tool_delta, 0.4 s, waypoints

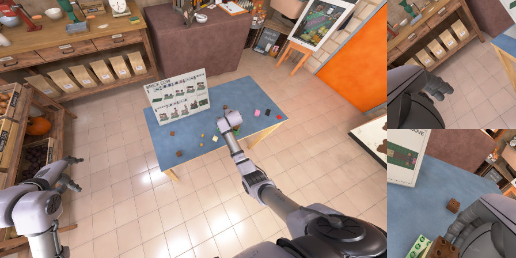R 218 759 470, -1 100 1, 23 -1 97, 28, tips 14 23 124, 22 66 126, 5 66 125, -12 43 56, -28 40 50. L -457 535 80, 0 100 0, 39 0 -92, 96, tips 15 12 123, 26 -105 124, 5 -106 125, -16 -106 122, -40 -102 103. Base. Head -23 62. Camera 842, 0 88 47, 100 0 0

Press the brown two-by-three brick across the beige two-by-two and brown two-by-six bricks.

R500500494500500500504t500497499i501504500m500504500r500499500l500499501 L500500500 B500500500 E501500
